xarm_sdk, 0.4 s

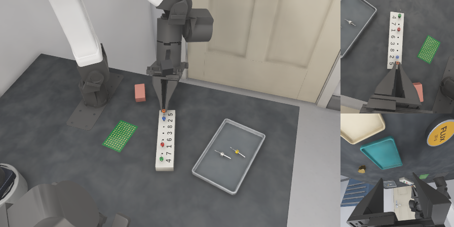R 266 -55 85, 12 55 -83, -99 16 -4, 75. L 253 290 42, 8 -47 -88, -98 -17 0, 7. Camera 445 -138 579, -25 59 -77, 94 33 -5
right.set_servo_cartesian([265.6, -54.6, 84.8, -177.0, 34.2, -97.3])
right.set_gripper_position(850)
left.set_servo_cartesian([253.3, 289.8, 42.1, 179.9, -28.6, -80.0])
left.set_gripper_position(75)

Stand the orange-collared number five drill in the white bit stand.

right.set_servo_cartesian([265.5, -54.5, 84.9, -177.0, 34.2, -97.3])
left.set_servo_cartesian([251.6, 293.7, 38.2, 182.7, -38.3, -82.3])
left.set_gripper_position(0)
